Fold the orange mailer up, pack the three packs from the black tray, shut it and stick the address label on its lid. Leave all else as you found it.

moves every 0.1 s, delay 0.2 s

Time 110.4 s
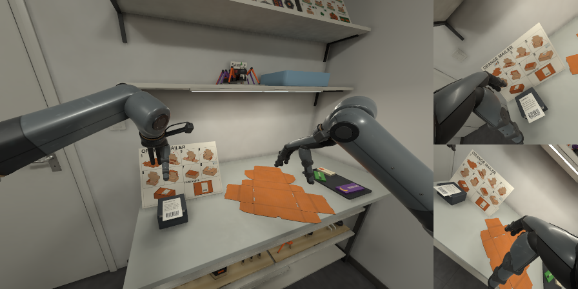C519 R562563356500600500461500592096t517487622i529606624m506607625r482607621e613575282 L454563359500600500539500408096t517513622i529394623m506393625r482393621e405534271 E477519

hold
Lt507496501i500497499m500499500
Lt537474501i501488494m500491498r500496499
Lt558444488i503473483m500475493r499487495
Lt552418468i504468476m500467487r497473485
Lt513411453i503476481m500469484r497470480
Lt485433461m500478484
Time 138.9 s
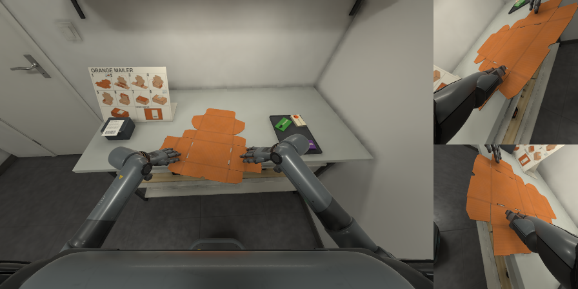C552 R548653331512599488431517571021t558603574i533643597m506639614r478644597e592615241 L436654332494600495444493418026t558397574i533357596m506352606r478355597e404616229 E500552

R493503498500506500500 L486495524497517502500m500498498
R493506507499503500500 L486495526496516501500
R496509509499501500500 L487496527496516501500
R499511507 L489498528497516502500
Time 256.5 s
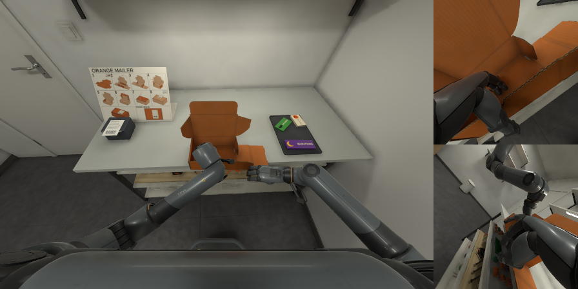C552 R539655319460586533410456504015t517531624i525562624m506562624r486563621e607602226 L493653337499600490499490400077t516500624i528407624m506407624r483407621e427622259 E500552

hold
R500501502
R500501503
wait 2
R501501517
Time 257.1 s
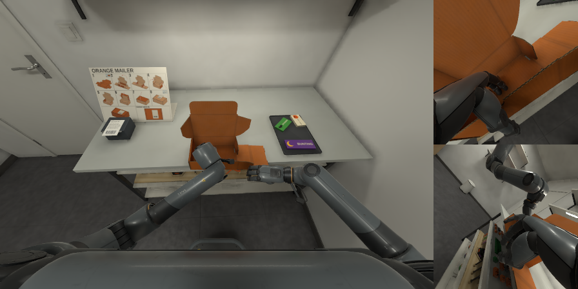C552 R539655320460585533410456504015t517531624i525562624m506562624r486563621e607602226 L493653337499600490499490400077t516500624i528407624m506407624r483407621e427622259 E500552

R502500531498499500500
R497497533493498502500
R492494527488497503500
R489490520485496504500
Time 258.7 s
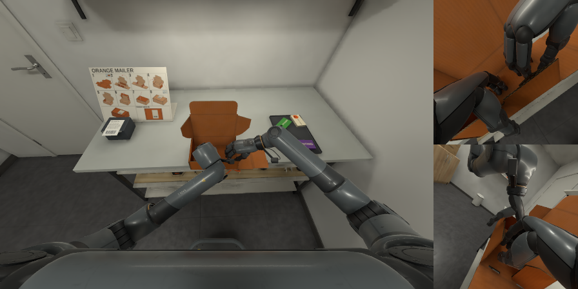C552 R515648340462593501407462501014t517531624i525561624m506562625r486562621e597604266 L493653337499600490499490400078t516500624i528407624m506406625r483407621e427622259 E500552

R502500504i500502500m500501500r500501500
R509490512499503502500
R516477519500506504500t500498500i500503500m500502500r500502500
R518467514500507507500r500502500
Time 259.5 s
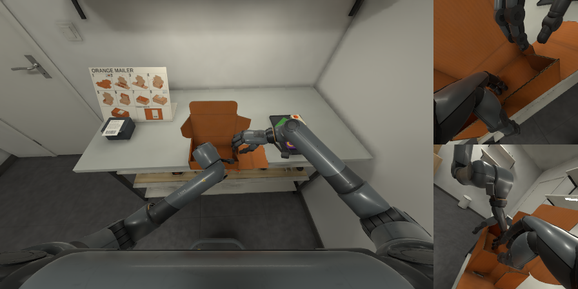C552 R523632344452587507414451512020t517529624i525566625m506565625r486565621e602602262 L493653337499600490499490400078t516500624i528407624m506406625r483407621e427622259 E500552

R537505480503509514500t500498500i500501500m500502500r500501500
R539507475502509513500t500493500i501506500m500506500r499506500
R539509473502508512500t500499500i500501500m500501500r500501500
R538510473502507511500t500494500i501506500m500506500r499506500
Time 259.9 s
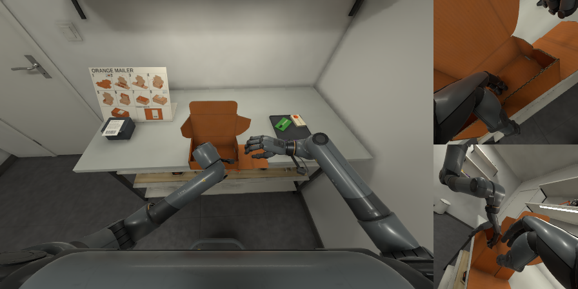C552 R537632336437575520427434520028t517525624i526569625m506569625r485569621e604605243 L493653337499600490499490400078t516500624i528407624m506406625r483407621e427622259 E500552

R535511475502506509500t500495500e493501463
R522508485501503505500
Rr500502500
R500502502
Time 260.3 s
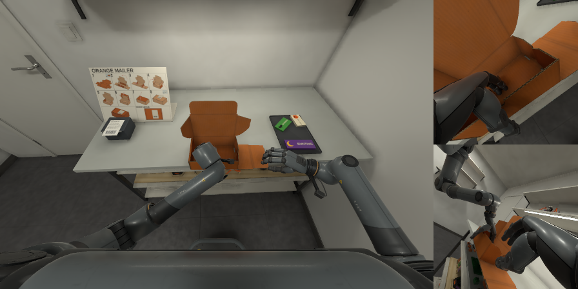C552 R553635324430565530440424525040t517519624i526575625m506575625r485575621e601607223 L493653338499600490499490400078t516500624i528407624m506406625r483407621e427622259 E500552

hold
hold
hold
R507518492501502504500t500499500i500502500m500502500r500501500
R514534482503505507500r500502500
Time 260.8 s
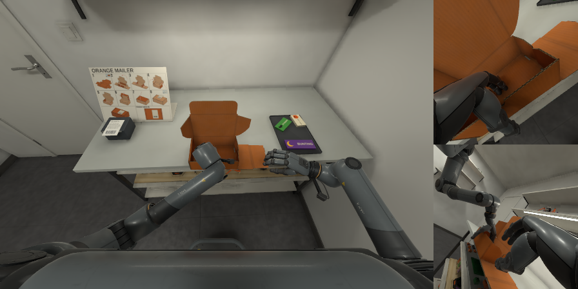C552 R553635323429564529440424524042t517517624i526576625m506576625r485576621e601607222 L493653337499600490499490400078t516500624i528407624m506406625r483407621e427622259 E500552

R516542480504506508500t500498500i500502500m500502500r500502500
R514544483504505508500t500498500e480512494
R511547490503506508500t500497500i500503500m500502500r500503500e482513504
R507549495503506508500r500502500e481516514
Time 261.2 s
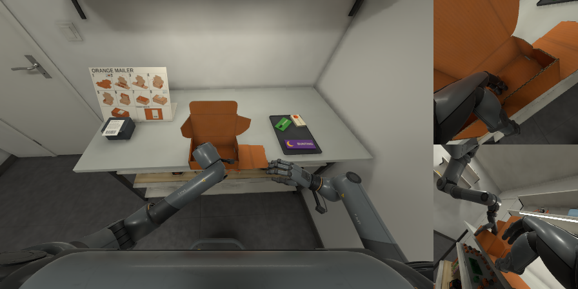C552 R558646317426557536448418524044t517517624i526577625m506578625r485578621e594611216 L493653338499600490499490400078t516500624i528407624m506406625r483407621e427622259 E500552

R503549501503503506500e484516526 Lm500488501
R501547507502501504500e489513537
R498538515501500503500
R493527522
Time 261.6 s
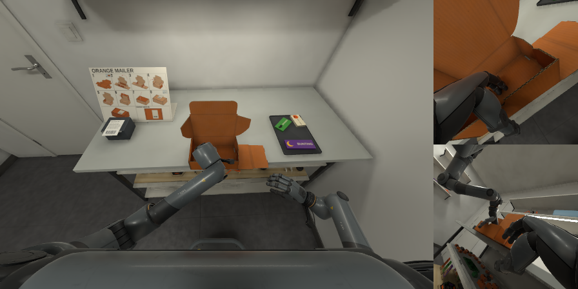C552 R561666313423545545460411522049t517514624i527580625m506579625r484580621e586617222 L493653337499600490499490400078t516500624i528407624m506406625r483407621e427622259 E500552

R485515531499500500500
R481507535
R486503524 Lm500488500
hold
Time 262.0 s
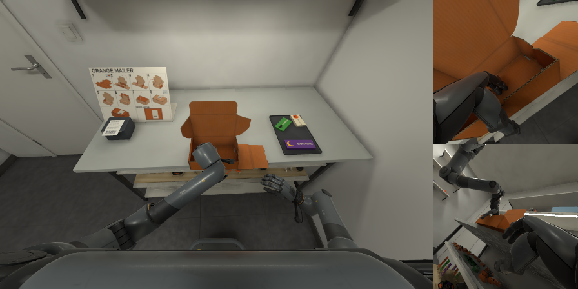C552 R557678321421541546464409521049t517514624i527580625m506579625r484580621e582621240 L493653337499600490499490400078t516500624i528407624m506406625r483407621e427622259 E500552

R500501502
hold
R501499503t500499500m500501500r500501500 Lm500488501
R503491506499497499500
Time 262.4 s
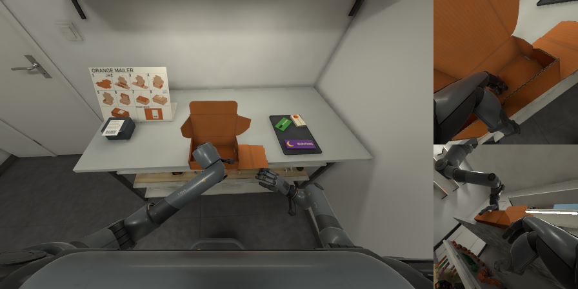C552 R554679327422542545464409521049t517514624i527580625m506579625r484580621e581621245 L493653337499600490499490400078t516500624i528406624m506406624r483407621e427622259 E500552

R506482508499494498500i500501500
R506473506499493497500 Li500501501
R504466503498494497500t500499500m500501500r500501500e517493483
R501464503498493496500r500502500
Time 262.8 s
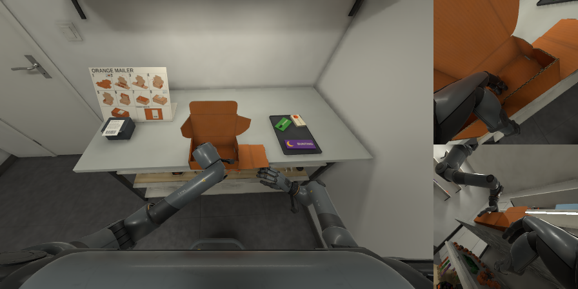C552 R555674328420544542461410520051t517513624i527580625m506580625r484580621e583620244 L493653337499600490499490400078t516500624i528406624m506406624r483407621e427622259 E500552

R497465505498491495500t500498500i500501500m500502500r500503500 Lm500488501
R493467508497490495500
R492469511497490495500t500498500i500502500m500503500 Lm500489501
R492473517498491495500m500504500 Li500502500
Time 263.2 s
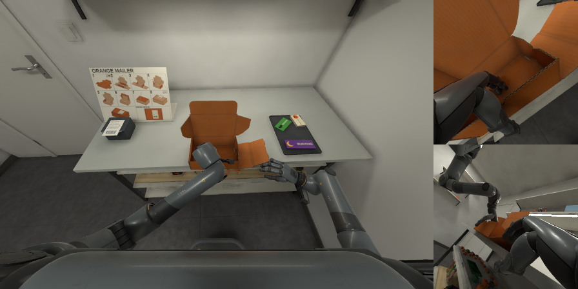C552 R556659329419550531453414517052t517512624i527581625m506580625r484582621e590617239 L493653338499600490499490400078t516500624i528406625m506406624r483407621e427622259 E500552

R492478522499492495500t500498500i500502500m500505500r500501500
R492482529499493496500
R492484534499493496500m500504499e503490537
R489485529499494495500
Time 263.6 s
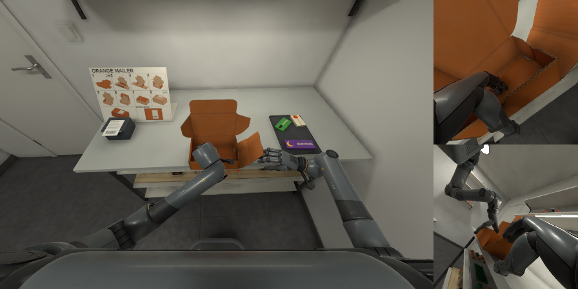C552 R552647335420557519444418512056t516511624i527583625m506583625r484583621e594613245 L493653338499600490499490400078t516500624i528406625m506406624r483407621e427622259 E500552

R486485521499495494500t500499500i500501500m500503500r500501500 Li500501500
R478484514499495494500m500502500 Lm500489501
R470485510499494494500m500502500r500501500 Li500501499
R466488507499495493500
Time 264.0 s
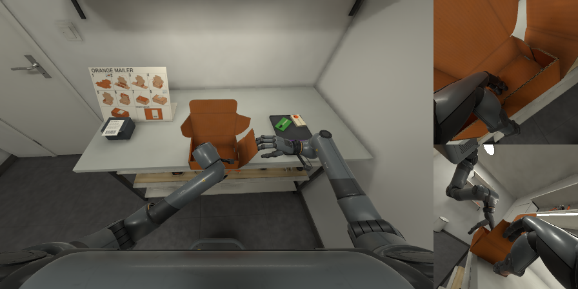C552 R548639345423563510437422508059t516510624i527584625m506585624r484584621e595609258 L493653337499600490499490400077t516500624i528407625m506406624r483407621e427622259 E500552

R464492505500495493500
R465500504500495492500i500501500m500499501 Li500499501
R467507504499496490500e496496512 Li500499501m500490502
R472517503499498490500e496498509
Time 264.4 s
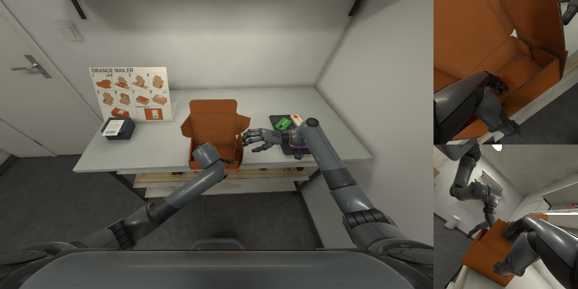C552 R534633348429571503429429503060t516509624i527584625m506587624r484585621e594608264 L493653337499600490499490400077t516500624i528408624m506406624r483407621e427622259 E500552

R478523503500500492500i500502500m500499500e494501505
R487518503500501495500 Lm500490501
hold
R500503502500500499500 Lm500490501
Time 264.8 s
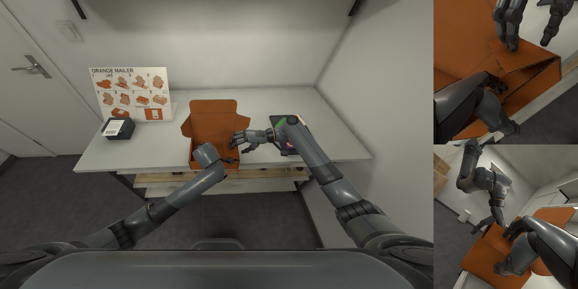C552 R522639349440580500420440500059t516509624i527585625m506585625r484585621e591608268 L493653338499600490499490400078t516500624i528407625m506406625r483407621e427622259 E500552

hold
hold
R497505503500500492500r500497500
R495508504500500485500t501506500i500497500m500498500r500495500 Lm500491501
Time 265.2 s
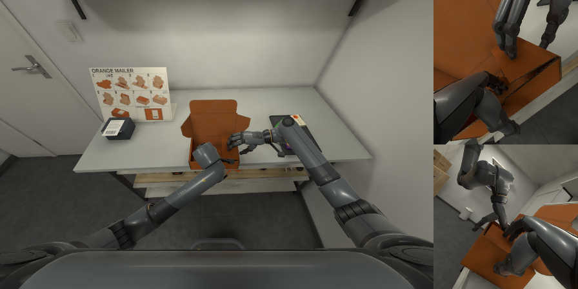C552 R521641349441581501419441500060t516509624i527585625m506586625r484585621e591608268 L493653338499600491499491400077t516500624i528407625m506406625r483407621e427622259 E500552

R495509504500499482500t501515499i499492500m500496500
R496510504499499481500t501508500i500496500m500497500
R497511504500500483500t500504500i500496500m500496500r500497500
R499511503500500485500t500502500i500495500m500495500r501494500
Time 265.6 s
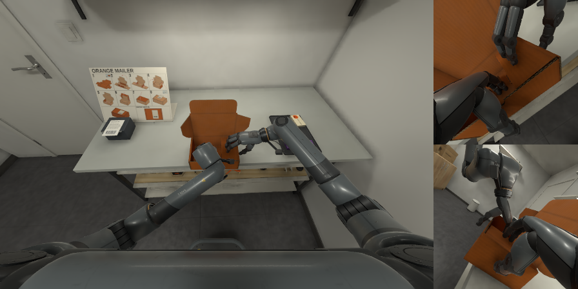C552 R520643349457590500410457499053t517514624i527583625m506584625r484581621e593605271 L493653338499600491499491400078t516500624i528407625m506406625r483407621e427622259 E500552

R499512502500500486500
R499512502500500487500t500504499i500495499m500496499r500495500
R500511502500500489500t500504499i500495499m500496499r500499500
R501509502500500491500m500496500r500499500
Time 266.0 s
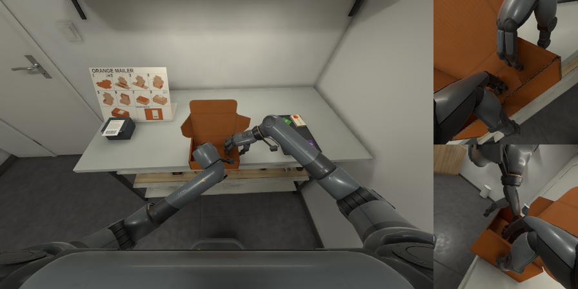C552 R519648349479598500402479499042t517520624i526578625m506579625r485576621e593602275 L493653338499600491499491400078t516500624i528407625m506406625r483407621e427622259 E500552

R502507503500500493500t500502500i500497500r500499500
R502506503500500494500t500502500i500497500 Lm500492501
R502506502500500494500t500502500i500497500m500498500r500499500
R502504502500501495500t500503500i500497500m500497500r500499500
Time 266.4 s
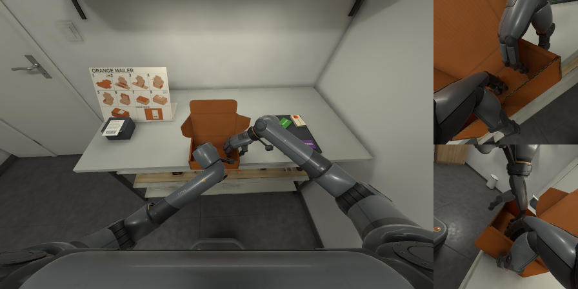C552 R520651349493600500400493499035t517523623i526575624m506575624r485574621e592601278 L493653338499600491499490400078t516500624i528407625m506406625r483407621e427622259 E500552

R502503502500501495500i500497500r500499500
R502502503500500495500t500502500i500497500r500499500
R502501503499500495500t500503500i500496500m500497500r500499500 Lm500492501
R503501502499500495500t500504499i500495499r500498500
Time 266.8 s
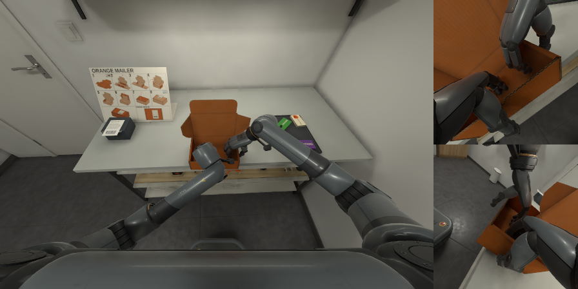C552 R521652349501600501400501500030t517526623i526572624m506573624r485573621e592600279 L493653338499600490499490400077t516500624i528407625m506406624r483407621e427622259 E500552

R503500502500500495500t500505499i500494499m500496499 Li500499499
R504500502500500496500m500495499
R504499502500500496500i500494499r500498499
R504498503500500495500
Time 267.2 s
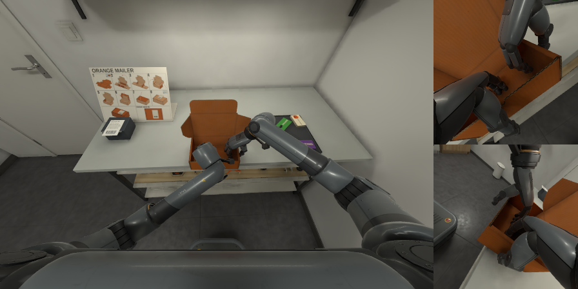C552 R522651349508600500400508500026t518530622i526572624m506573625r485572621e592599280 L493653337500600490499490400077t516500624i528407625m506406624r483407621e428622259 E500552

Rt500501500
R504500502r500499500 Li500500501
R504500502
hold
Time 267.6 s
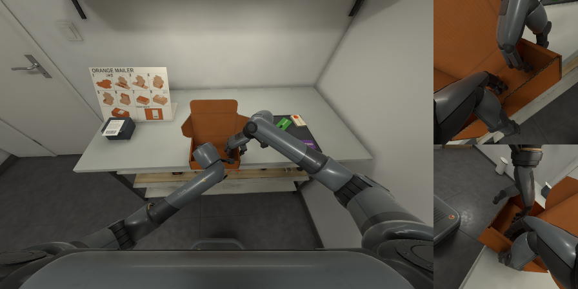C552 R522650349513599500401513499024t518532622i526572624m506573625r485571621e592598281 L493653337500600490499490400078t516500624i528406624m506406624r483407621e428622259 E500552

Li500501500
L498512500495500500500m500493502
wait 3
R505501503
hold
R506501503
R506500503
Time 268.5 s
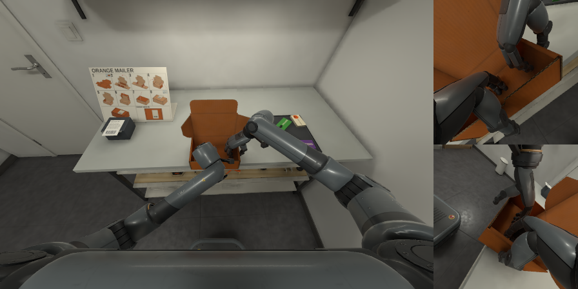C552 R523650349513599500401513499024t518533622i526572624m506573625r485572621e592598281 L493653338500600490499490400077t516500624i528407625m506407624r483407621e428622259 E500552

R506500503
hold
hold
R500501502500500500500 L500501502500500500500
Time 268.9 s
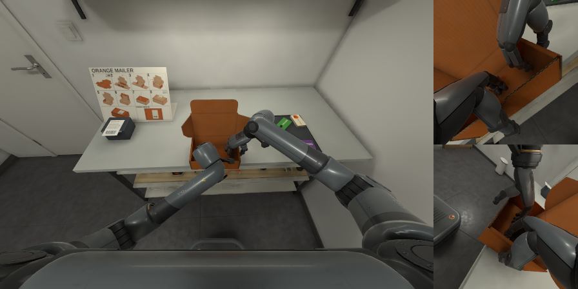C552 R523650349513599500401513499024t518533622i526573625m506573625r485572621e592597281 L493653338500600490498490400078t516500624i528407625m506406624r483407621e428622259 E500552

hold
R501501501t500502499i500494499m500496499r500499500
Rt500505499r500499500 Lm500501500
Rt501506498r500499500 Lm500502499
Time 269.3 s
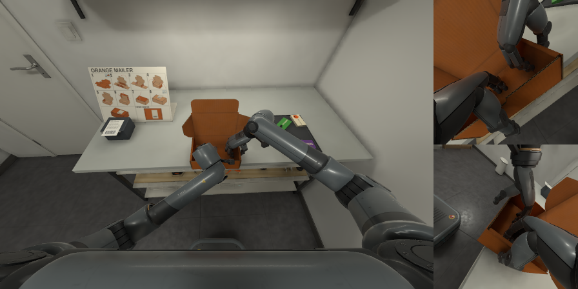C552 R523650349513599500401513499022t517531622i526570624m506570624r485571621e592597280 L493652337500600492498492400080t516500624i528407625m506401626r483407621e427622258 E500552

Rt501507498i500494499m500496499r500498500 Lm500503499
R502500500t501508498i499493499 L498506498496500500500m500504499
R504499499499500499500t501509498m500495499 L497511495493500500500m500505500
R504500499i499491498r500498500 L496513494493499501500m500506501
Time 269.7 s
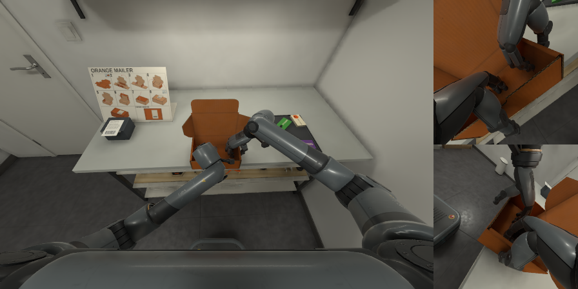C552 R523650349513599500401513499021t517532622i526570624m506570624r485569621e592597280 L493653338500600491498491400080t516500624i528407625m506401625r483407621e427622258 E500552

R503500500t501510497i499489498m500493499r500497499 L496513495494499501500m500508502
Rm500493498 Lm500510502
Rt501511496i499488497m500492498 Lm500510502
Rt501512496i499488497 Lm500511502
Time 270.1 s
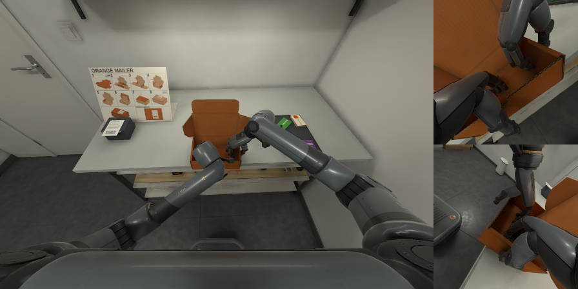C552 R523650349513599500401513499020t517534622i526570625m506571625r485569621e592597281 L493653337501599489498489401081t516500624i528406625m506401623r483407621e428622259 E500552

R503500501500500502500t501513496i499487497 Lm500512502
R504500501500501505500t502514495 Lm500513502
R505500501500501507500t502515494i499486496m500492497 Lm500514502
R505499501500501508500t502516494i499484496m500490497r500497500 Lm500515502
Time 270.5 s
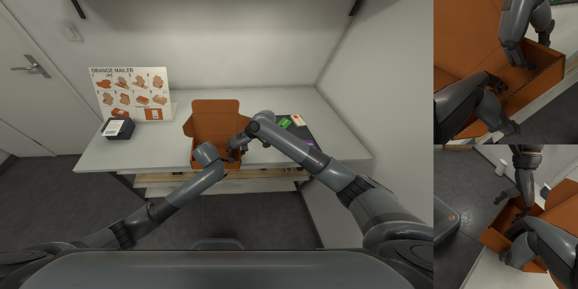C552 R524650348511599500401511499019t517534622i526570625m506570625r485569621e593597280 L493653337501599489498489401080t516500624i528407625m506402623r483407621e428622259 E500552

R504499501500500508500t502516494m500490497r500497499
R503498502500500508500i499484495r500496499 Lm500514502
R503498502500501508500t502516494m500491498r500496499
R502498502500501508500t502517493i499485495 Lm500512502
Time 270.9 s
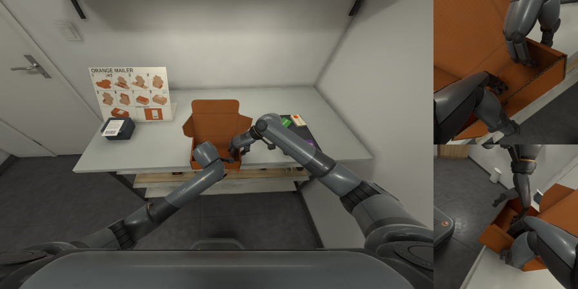C552 R525650348499600500400499500011t517538621i525566624m506566624r486567620e595599277 L493653338500599490498490401077t516500624i528407625m506406624r483407621e427622259 E500552

R501497502500500506500t503517493i499485496m500492498
Rt503517492i499486496m500493497 Lm500510502
Rt503518492i499485495m500492497r500499500 Li500499500
Rt503520492m500491497 Lm500509502
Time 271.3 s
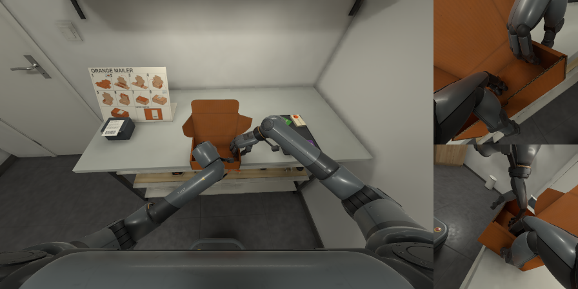C552 R525650348490599500401490501004t518541620i525562624m506562624r486564620e595600274 L493653338500599489499489401076t516500624i528408625m506408624r483407621e427622259 E500552

Rt503520491i499485495r500498500 Lm500508502
Li500499500
Rt503521490i499484494m500490496 Lm500508502
Lm500507502
hold
R499499501500501497500
R498500501500501492500 Lm500506502
R498501501500500490500
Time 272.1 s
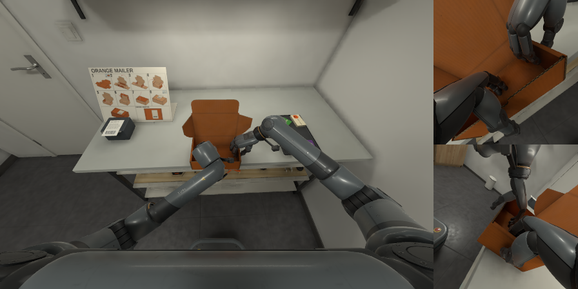C552 R525650348490599500401490501004t518541621i525561624m506561625r486563620e595600274 L493653338500599489499489401077t516500624i528406625m506408625r483407621e427622259 E500552

R498502501500500490500
R498504501500500489500 Lm500506502
R498505501500500489500
R499505501499500489500 Lm500505502
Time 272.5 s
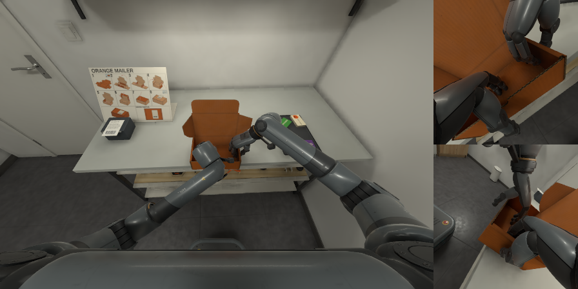C552 R525650348502600500400502501004t518541621i525561624m506561624r486563620e595599277 L493653338500599489499489401077t516500624i528406625m506408625r483407621e428622259 E500552

R499506501499500489500
R499507501499500492500t503523489r500498500 Lm500506501
Lm500505501
hold
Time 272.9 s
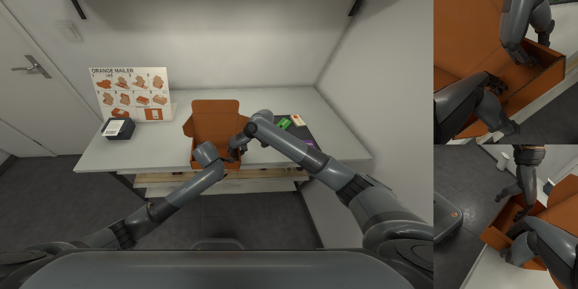C552 R524650349519598500402519501004t517539622i525560624m506561624r486562620e592597282 L493653338500599489499489401077t516500624i528406625m506407625r483407621e428622259 E500552

hold
R502504500499500502500t503524489i499486495m500492497r500498500 L500507495504500500500i500501500
R502502501500500505500 L503499494513500500500
L508481495514500500500
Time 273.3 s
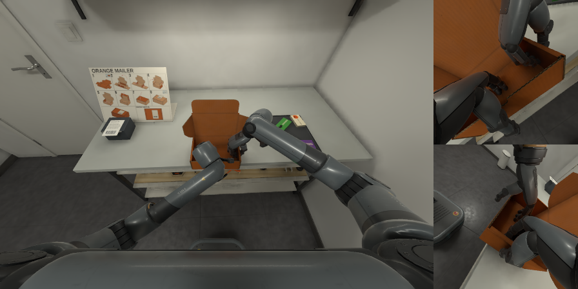C552 R524650349520598500402520501004t517539622i525560624m506560624r486561620e592597282 L493653338500600491499491400078t516500624i528406625m506406624r483407621e428622259 E500552

R501502502499500501500 L513464497512499500500m500499500
R501502503r500497499 L521463495509498500500m500496499
R501502503 L528471492506496500500m500495499e521501510
R500502503 L535479489505495500500e522498518
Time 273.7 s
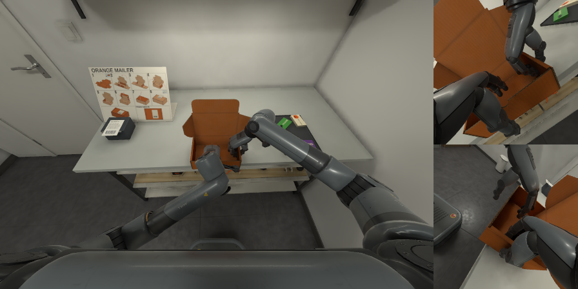C552 R525649349515599499401515501004t517539622i525560624m506560624r486561621e593597281 L497643335500599512500512401075t516500624i528407625m506411626r483407621e426623254 E500552

R500502503 L540488486505495501500e523496521
R500502503 L543499488504496501500e529497515
R501502503 L541506491503497500500e531498508
L525505495502498500500
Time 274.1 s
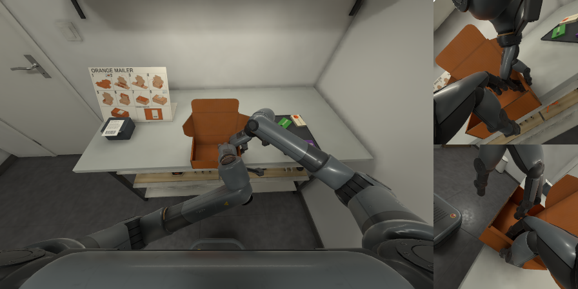C552 R525650350515599499401515500004t517539622i525559624m506560624r486561620e592597281 L513635330498598520507520402077t516500624i528407625m506407625r483407621e436623261 E500552

hold
Ri499487496 L500501500
hold
R500502500
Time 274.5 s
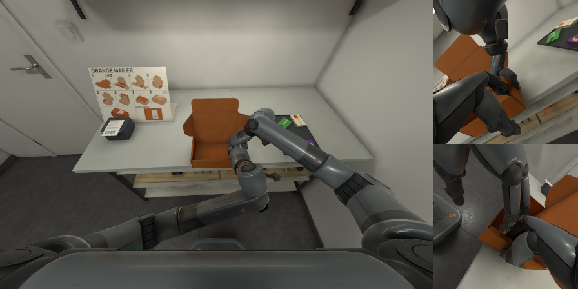C552 R524650351515599499401515500004t517539622i525559624m506560624r486561620e591596282 L522637328497597523510523403077t516500624i528407625m506407625r483407621e444622263 E500552

L501502501
L502503500
L502504500
L501505500
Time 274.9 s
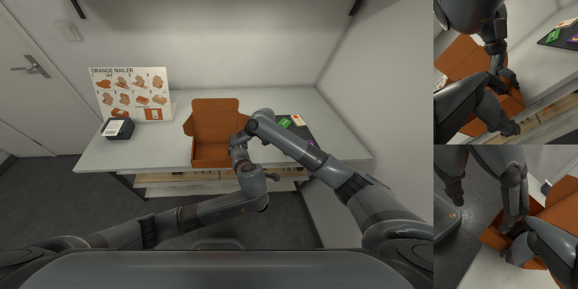C552 R525650351515599499401515500004t517539622i525559624m506560624r486561620e592596282 L522637328497597522509522403077t516500624i528407625m506407625r483407621e445622263 E500552

L500505500
L500506500
L500508499
L499510500
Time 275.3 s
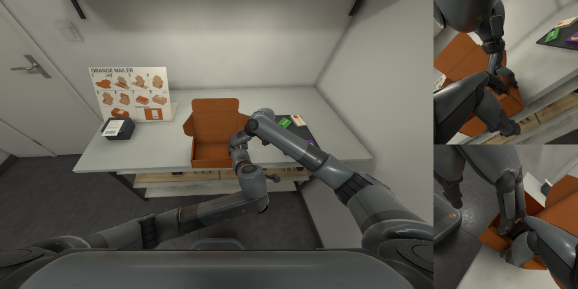C552 R525650351515599499401515501004t517539622i525559624m506560624r486561620e592597282 L523639328498597523509523403077t516500624i528407625m506407625r483407621e445622263 E500552

L499512501
L499515501
L498518501
L498520502i499506501
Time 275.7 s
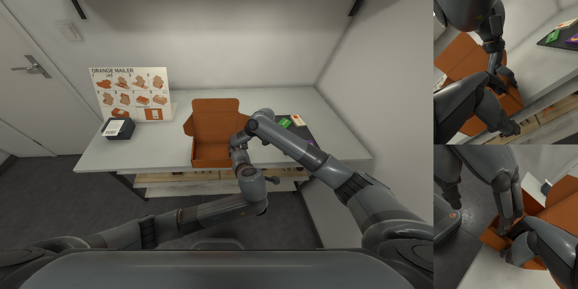C552 R525650351516599500401516501004t517539622i525559624m506560624r486561620e592597282 L523640328498597525510525404079t516500624i528404624m506407625r483407621e444622263 E500552

L498519503
Li499510502
Li499511502
Li499512502
